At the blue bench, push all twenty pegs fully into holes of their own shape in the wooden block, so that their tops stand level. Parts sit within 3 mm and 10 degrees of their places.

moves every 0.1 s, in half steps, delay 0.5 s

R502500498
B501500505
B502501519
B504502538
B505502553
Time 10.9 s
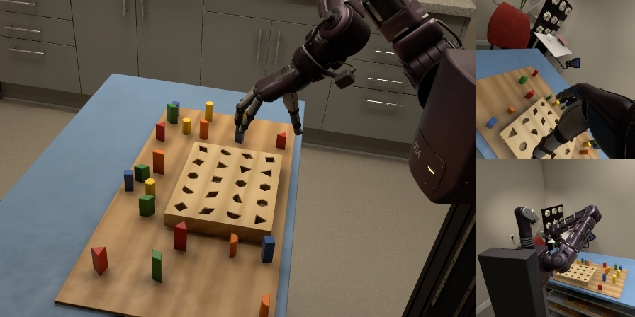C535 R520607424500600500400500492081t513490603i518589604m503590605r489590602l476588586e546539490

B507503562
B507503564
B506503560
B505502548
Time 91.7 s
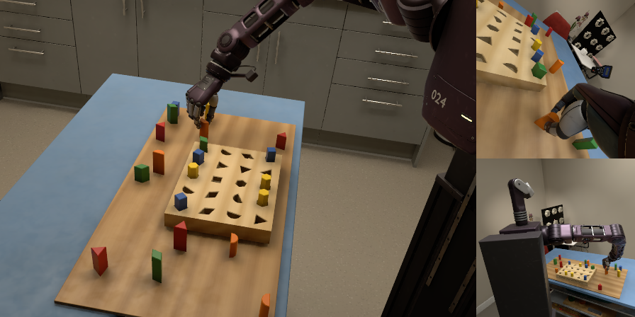C535 R487655504500600500428500430007t513525604i513551606m506536562r492534556l482533549e550564520

R504460486500504500500t501512496i502488495l501500498
R514452458501510498500t501513496m500500497
R523456432501514498500i502488496m500500497r500500498l501501498
R522468429500514500500r500500498l500500498
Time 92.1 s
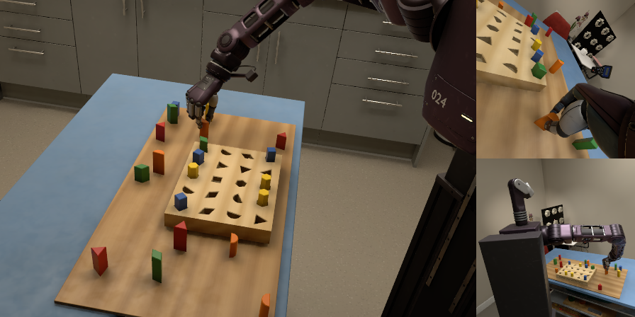C535 R487655504500600500428500430004t513525605i513548606m506536562r492534556l482533549e549564520

R518482436498512501500m500500497r500500498l500500498
R517490440500512500500
R519492438500512500500m500500497r500500498l500500498
R520494435498512501500
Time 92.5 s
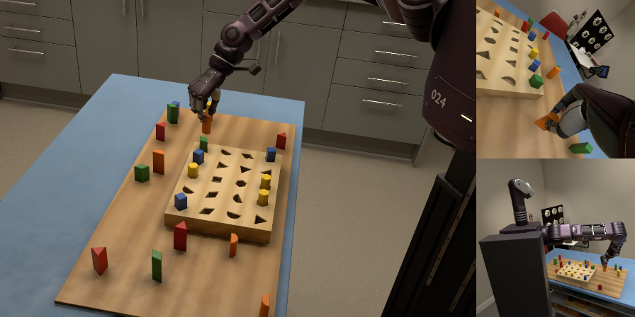C535 R489647498501600501425501434003t513526604i513547605m506536558r492534553l482533547e553560522

R522494433498512501500
R522496433500514500500t502512496m500501499r500501498l500501499
R523496424500516500500
R530494405500520500500
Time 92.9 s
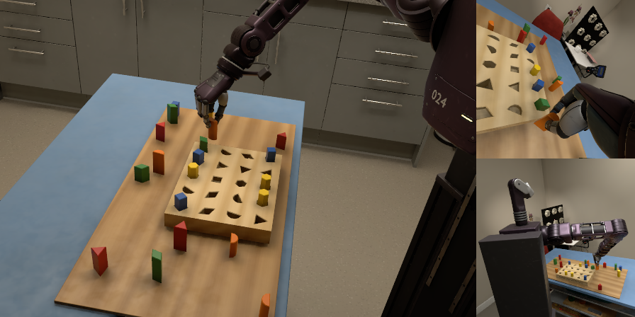C535 R493644486500600501420501440003t512527604i514547606m506536555r492534550l482534545e556556523

R534494392500522500500
R535492387500524500500
R533494394500522500500
R531500401500518500500e437558450
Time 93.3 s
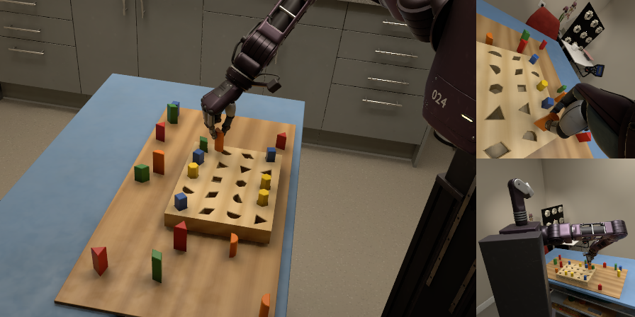C535 R498643472500600500415500448003t513527604i514547606m506537553r492535548l482534543e555558523

R525508424500512500500
R517514451500506500500
R510516476
R505510490
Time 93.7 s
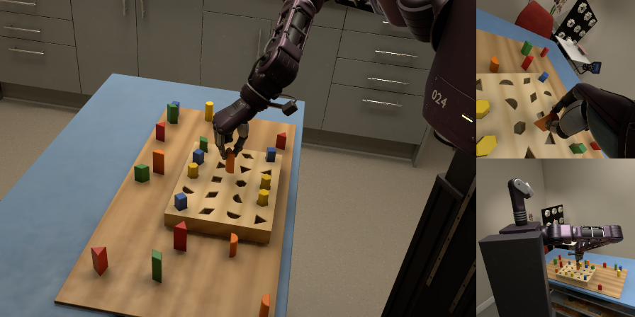C535 R505641450500600500407500462003t513527604i514547606m506537553r492535548l482535543e547566518

hold
hold
hold
hold
